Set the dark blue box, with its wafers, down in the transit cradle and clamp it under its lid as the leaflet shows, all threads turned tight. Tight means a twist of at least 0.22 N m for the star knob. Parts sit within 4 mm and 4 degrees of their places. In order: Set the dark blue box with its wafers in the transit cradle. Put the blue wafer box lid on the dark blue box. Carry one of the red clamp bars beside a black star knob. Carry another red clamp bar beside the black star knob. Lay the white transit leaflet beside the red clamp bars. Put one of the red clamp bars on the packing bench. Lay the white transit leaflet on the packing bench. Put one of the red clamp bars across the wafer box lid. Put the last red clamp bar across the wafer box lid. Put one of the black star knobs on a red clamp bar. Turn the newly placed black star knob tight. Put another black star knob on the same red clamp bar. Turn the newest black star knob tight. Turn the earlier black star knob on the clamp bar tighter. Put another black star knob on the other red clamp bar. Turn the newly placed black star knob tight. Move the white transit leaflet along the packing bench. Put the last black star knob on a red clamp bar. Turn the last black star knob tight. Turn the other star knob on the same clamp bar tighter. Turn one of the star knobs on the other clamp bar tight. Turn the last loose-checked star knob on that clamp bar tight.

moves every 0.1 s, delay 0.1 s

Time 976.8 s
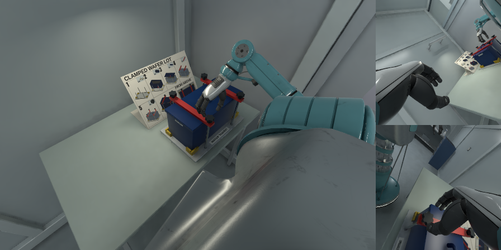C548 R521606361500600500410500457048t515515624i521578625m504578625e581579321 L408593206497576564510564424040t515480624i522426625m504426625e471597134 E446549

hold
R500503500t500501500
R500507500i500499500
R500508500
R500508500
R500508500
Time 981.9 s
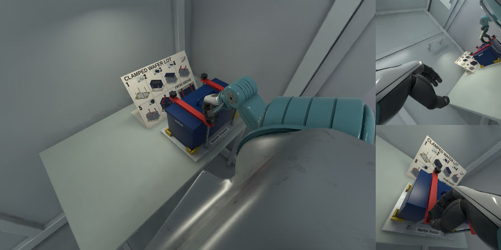C548 R521615361500600500461500592026t513526624i522567625m504567625e573601292 L408593206497576564510564424040t515480624i522426625m504426625e471597134 E446549

R500500500500503500500
R500500500500514500500
R500500500500526500500
R500500500500533500500
R500500500500532500500
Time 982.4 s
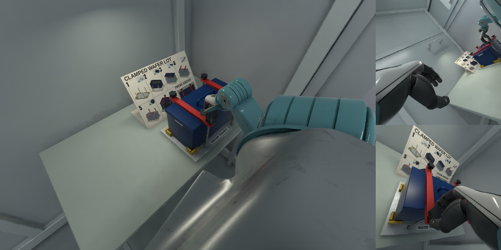C548 R521616361499600500484500599026t513526624i522567625m504567625e569604291 L408593206497576564510564424040t515480624i522426625m504426625e471597134 E446549

R500499500500521500500
R500499500t513529489
hold
Rt515529489i497481493m500490496
R500500500499503499500
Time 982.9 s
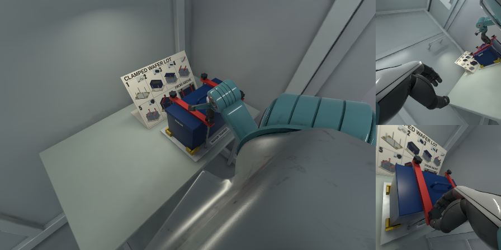C548 R521616361499600500507500600025t511527624i522567625m504567625e561607292 L408593206497576564510564424040t515480624i522426625m504426625e471597134 E446549

R500500500499512499500
R500499500500522500500
R500499500500527500500t515530489m501491497
R500499500500525500500
R500499499500517500500
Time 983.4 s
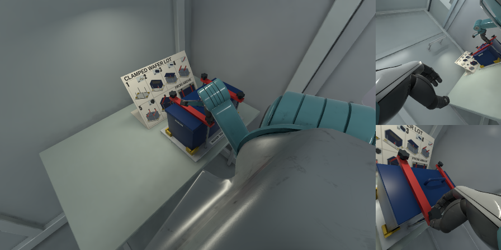C548 R521616361500600500535500594025t512526624i521567625m503566625e554609294 L408593206497577564510564424040t515480624i522426625m504426625e471597134 E446549

Rt517530488
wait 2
Rt510515496i499490497m500495498
R500499500t499500500i500499500m500499500
Rt500499500i500501500m500501500
Rt500498500i500501500m500502500
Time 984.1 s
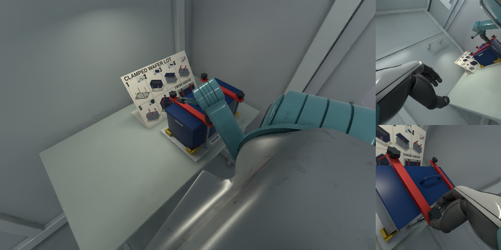C548 R521615361500600500544500590026t511526624i522568625m503567625e550609295 L408593206497576564510564424040t515480624i522426625m504426625e471597134 E446549

Rt501498500i500502500m500502500
Rt501498500i500502500m500503500
Rt503491500i499509500m500508500
Rt503489500i499512500m501511500
Rt503491500i500508500
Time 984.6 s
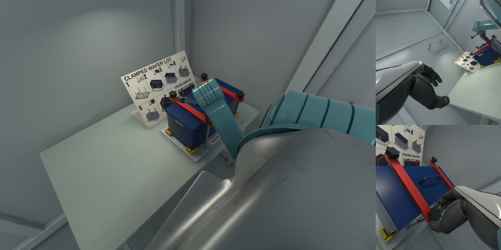C548 R521615361500600500545500589035t511522624i521573625m503571625e550609296 L408593206497576564510564424040t515480624i522426625m504426625e471597134 E446549

Ri500502500
hold
Rt501500501i500499500
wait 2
R500501500500481500500
R500501501500461500500
